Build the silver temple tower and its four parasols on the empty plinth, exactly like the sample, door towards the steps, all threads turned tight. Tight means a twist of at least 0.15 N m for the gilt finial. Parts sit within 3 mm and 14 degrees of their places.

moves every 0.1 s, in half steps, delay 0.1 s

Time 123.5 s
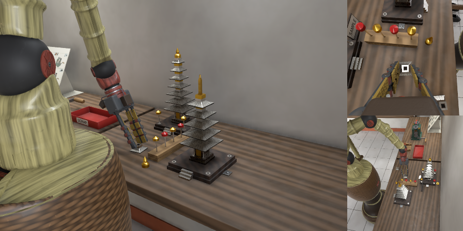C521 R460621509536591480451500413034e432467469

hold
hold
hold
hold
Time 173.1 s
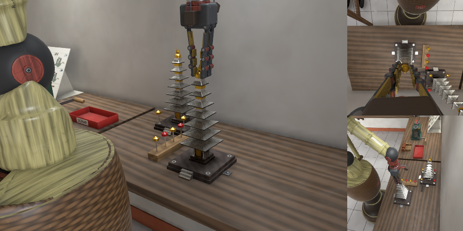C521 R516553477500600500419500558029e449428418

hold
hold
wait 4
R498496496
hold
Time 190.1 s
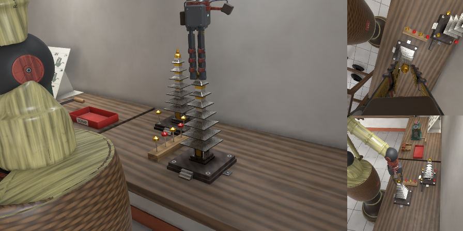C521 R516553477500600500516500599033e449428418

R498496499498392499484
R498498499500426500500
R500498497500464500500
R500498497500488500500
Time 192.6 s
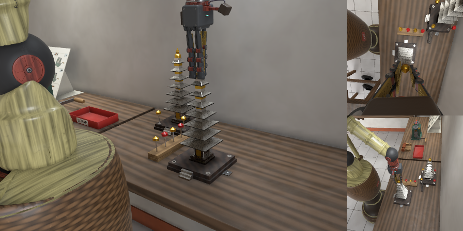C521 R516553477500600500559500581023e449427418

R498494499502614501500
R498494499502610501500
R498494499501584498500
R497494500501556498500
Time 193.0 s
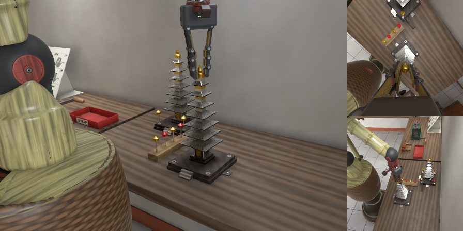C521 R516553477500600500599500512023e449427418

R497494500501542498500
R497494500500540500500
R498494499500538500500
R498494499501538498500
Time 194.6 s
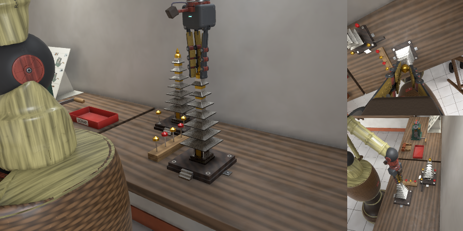C521 R516553477500600500549500413023e449427418

R497496500500540500500
R497496500500538500500
R497496500500538500500
R497496500500538500500
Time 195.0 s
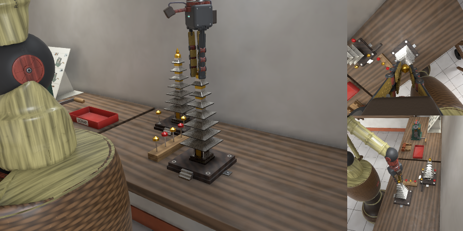C521 R516553477500600500523500403023e449427418

R497496500500538500500
R497496500500544500500
R497496500500570500500
R497496500503592500500
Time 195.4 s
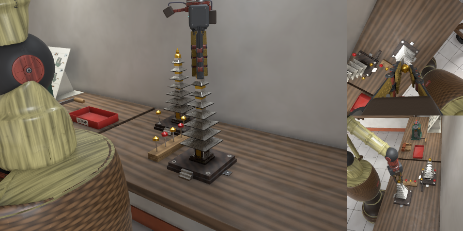C521 R516553477500600500489500401023e449427418

R497494500503582500500
R497494500500556500500
R498496499500498500500
hold
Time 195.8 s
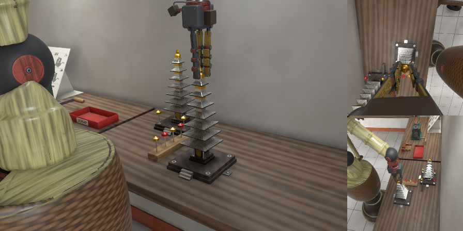C521 R516553477500600499445500417023e449427418

hold
hold
hold
R497498500500540500500
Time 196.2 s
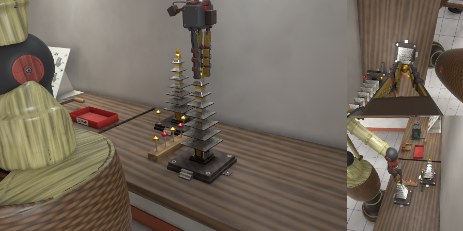C521 R516553477500600500452500412023e449427418

R497498500500582500500
R498498499503604500500
R498498499503602500500
R500498497503580500500
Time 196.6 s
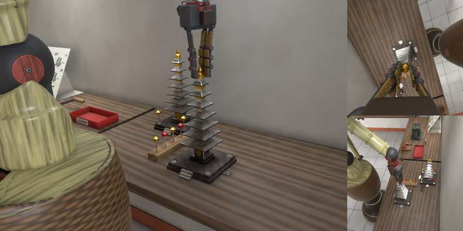C521 R516553477500600500413500451023e450427418

R500498497500554500500
R497498497500536500500
R498498499500524500513
R498496499501518498500
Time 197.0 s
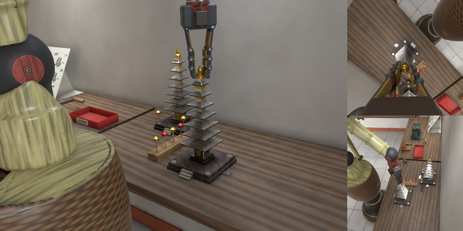C521 R516553477500600500401500487023e449427418

R498496499501512498500
hold
R500496497500504500500
R500498497
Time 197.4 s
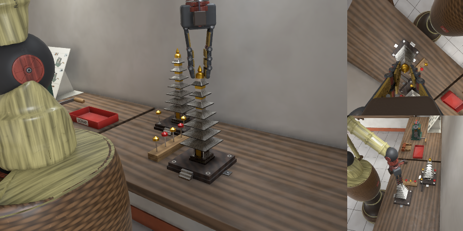C521 R516553477500600500400500492030e449427418

hold
hold
hold
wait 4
R498478496
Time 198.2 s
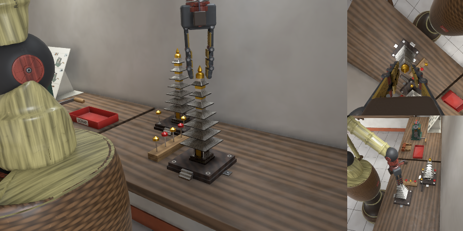C521 R516553477500600500400500493036e449427418

R498456496500500500494
R497440500
R495442506500498500500
R486464533497492500500
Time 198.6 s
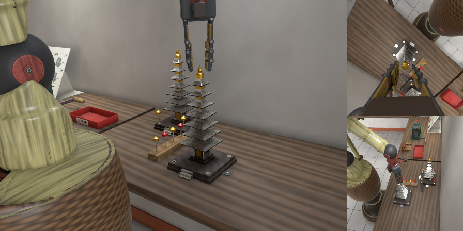C521 R516546477500600500400500493036e447426416

R476494558492486501500
R471528577488482498500
R470554581488482498500
R470576568491484498500
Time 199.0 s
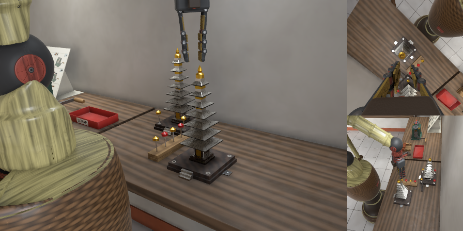C521 R512544488501600495401500485030e448427422

R474588557494486498500
R478592549496488499500
R478594549496488499500
R479596550496488499500
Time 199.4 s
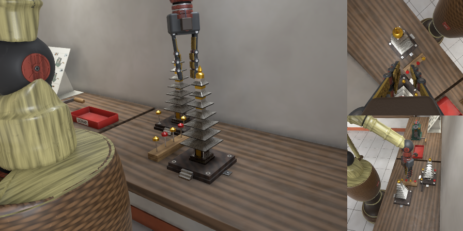C521 R506562501503599488403500474030e454434437

R479598550494488498500
R481596552495488496500
R479596548497488497500
R483590540497488497500
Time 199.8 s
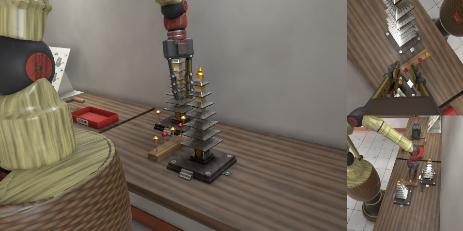C521 R502582513506598483406500466030e459445454

R486582533498492499500
R492564519501494498500
R498544506
R501518498
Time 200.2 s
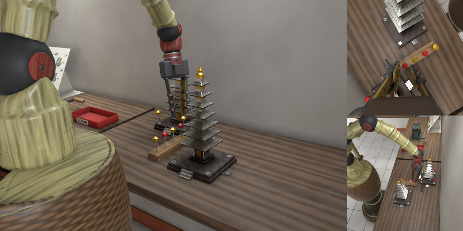C521 R499601520508598480408500460030e461458467

hold
hold
R500498497
hold
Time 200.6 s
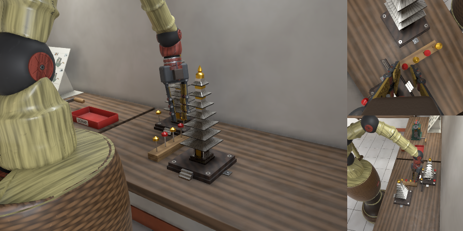C521 R499603520508598481408500460030e461458467

hold
hold
R503496497
hold
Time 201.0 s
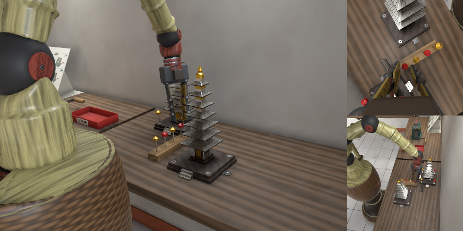C521 R499603520508598481408500460030e461458467

hold
hold
R502508494498502499500
R505518491
R502526491
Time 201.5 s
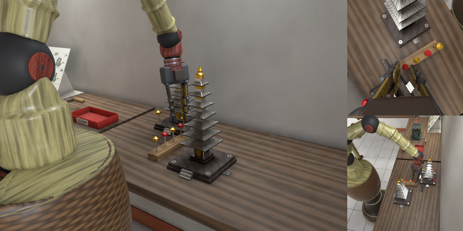C521 R499605520509598480408500461030e462460468

R501524496
R500522497
R500518497500500500470
R500512497
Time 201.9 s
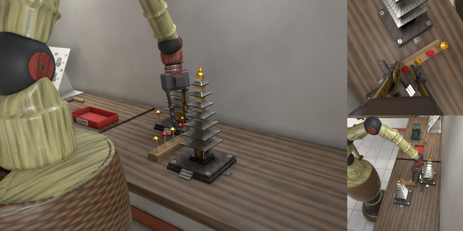C521 R499610520509598480408500461030e463463470

hold
hold
hold
hold
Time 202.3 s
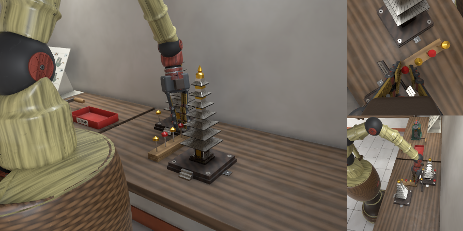C521 R499611520509598480408500461021e463463470

hold
hold
hold
R500484497
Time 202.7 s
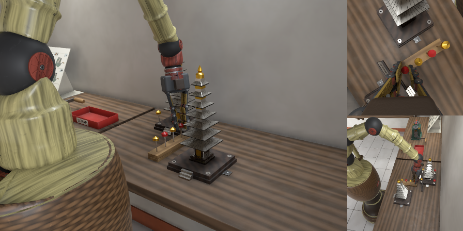C521 R499611520509598480408500461020e463463470

R501468496
R502452494
R507446485
R519454467502500501500
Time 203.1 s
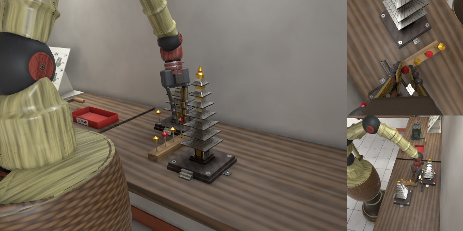C521 R500605519509598481408501461020e462460468

R534466445504500501500
R545480429507500501500
R548488426507500501500
R538502435504500501500
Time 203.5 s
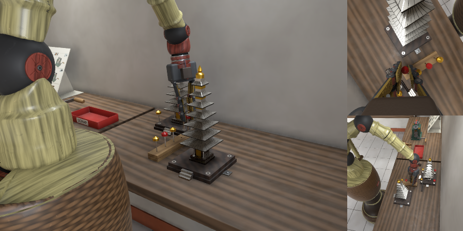C521 R507599508508599485408501461020e464453459

R528514453503500500500
R515524476
R506526489
R500516497
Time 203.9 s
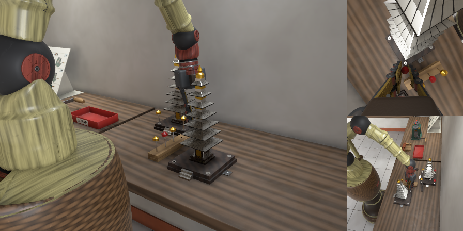C521 R512603500507599487408502461020e468452454

hold
hold
hold
hold
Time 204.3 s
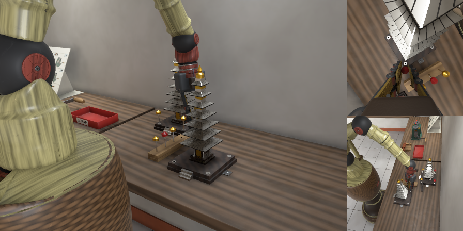C521 R512604500508599487408502461020e468453455

hold
R503498497
R504500495497500497500
R502500494495500496500
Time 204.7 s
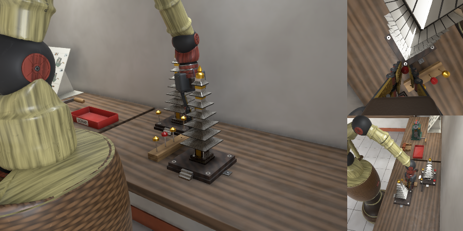C521 R513604499508599486408502460020e468454455

R500502497
R500502497
R500504497
R500506497
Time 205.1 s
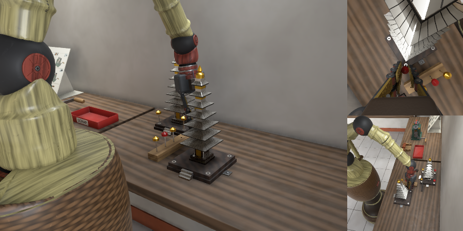C521 R513605499510598484408503460020e468455456

R500508497
R500508497
R500506497
R500506497
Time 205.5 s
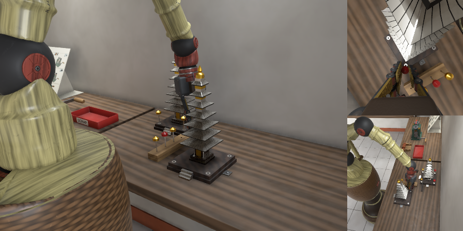C521 R512608499509598484408503461020e469456457

R500508500
R500508500
R502506501
R500504500
